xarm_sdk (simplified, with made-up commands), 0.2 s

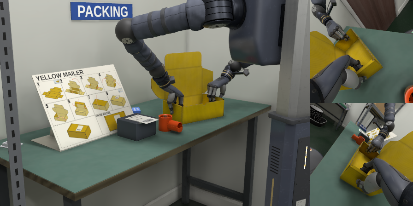R 476 -90 62, -4 18 -98, -13 97 19, 7, tips 16 35 122, 22 57 123, 6 57 122, -10 41 59, -21 41 53. L 459 155 47, 5 7 -100, -7 100 7, 3, tips 17 -36 123, 24 -55 123, 7 -54 122, -10 -43 55, -22 -42 51. Base. Camera -991 973 486, 87 -43 -23, -44 -90 0
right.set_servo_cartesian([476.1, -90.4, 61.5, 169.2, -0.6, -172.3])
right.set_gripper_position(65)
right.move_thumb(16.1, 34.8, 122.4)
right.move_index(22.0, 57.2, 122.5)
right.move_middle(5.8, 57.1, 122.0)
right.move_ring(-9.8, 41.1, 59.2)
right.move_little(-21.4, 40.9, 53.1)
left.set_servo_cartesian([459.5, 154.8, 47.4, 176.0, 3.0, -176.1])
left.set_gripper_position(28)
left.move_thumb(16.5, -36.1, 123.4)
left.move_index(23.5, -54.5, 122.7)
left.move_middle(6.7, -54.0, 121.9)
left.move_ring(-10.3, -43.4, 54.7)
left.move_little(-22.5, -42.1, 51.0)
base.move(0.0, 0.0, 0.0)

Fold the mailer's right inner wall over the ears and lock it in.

right.set_servo_cartesian([476.8, -88.1, 58.8, 169.0, -1.1, -172.3])
right.set_gripper_position(2)
right.move_thumb(21.1, 73.1, 101.6)
right.move_index(21.0, 44.4, 117.6)
right.move_middle(4.7, 44.2, 116.0)
right.move_ring(-9.8, 42.0, 57.1)
right.move_little(-21.2, 41.8, 51.4)
left.set_servo_cartesian([455.6, 159.2, 33.2, 176.1, 1.9, -175.9])
left.set_gripper_position(4)
left.move_thumb(21.5, -76.1, 100.5)
left.move_index(20.8, -42.1, 117.2)
left.move_middle(5.2, -42.2, 116.0)
left.move_ring(-10.3, -42.8, 55.7)
left.move_little(-22.0, -42.1, 51.1)
